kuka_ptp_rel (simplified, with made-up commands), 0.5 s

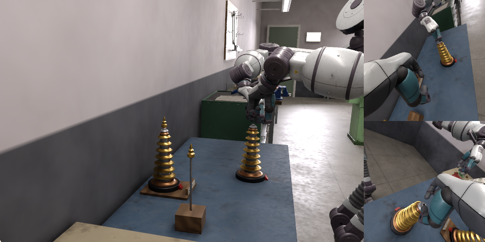R joints 120 23 -104 104 126 -51 -55, 543 144 269, -2 3 -100, -50 87 3, 13, tips 24 35 133, 26 81 136, 9 56 86. L joints 137 100 -108 116 113 -67 -40, 506 485 343, 2 -3 -100, -59 80 -3, 14, tips 24 -34 133, 26 -82 135, 9 -54 93. Torso joints 484. Base. Camera 464 1707 603, 26 -94 -21, -96 -26 1

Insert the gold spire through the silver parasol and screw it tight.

R: PTP_REL {A1 2.07, A2 0.22, A3 1.01, A4 0.14, A5 1.76, A6 -1.35, A7 0.51}
R: GRIP(13.0)
R: SET_middle({middle_x 0.0, middle_y -1.0, middle_z 3.4})
L: PTP_REL {A1 0.11, A2 -0.01, A3 0.15, A4 0.01, A5 0.04, A6 -0.11, A7 0.07}
L: GRIP(14.6)
SET_torso({t1 -1.0})
